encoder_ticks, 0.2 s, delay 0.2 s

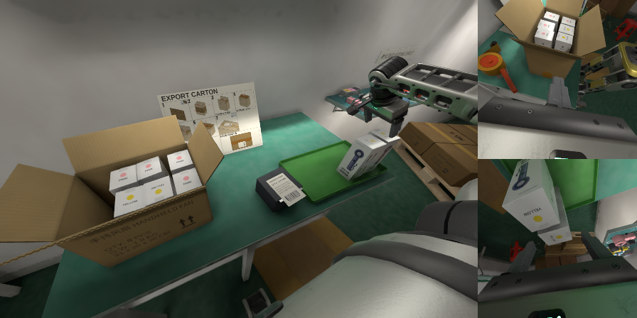R joints 121 89 -123 81 -122 90 -87, 336 -691 216, -10 -53 -85, 98 -18 0, 90. L joints 68 77 -62 71 -42 97 -89, 424 396 275, 4 -82 -58, -100 -5 0, 0. Torso joints 423. Base. Head -26 44. Camera 114 -35 520, 65 -31 -69, -43 -90 0
3426,3060,653,2967,665,3072,1053,90,2821,2921,1347,2853,1572,3146,1039,0,423,0,0,2048,1757,2549

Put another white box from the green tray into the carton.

3416,3070,677,2864,652,3024,953,90,2821,2921,1347,2852,1571,3147,1039,0,423,0,0,2048,1758,2549
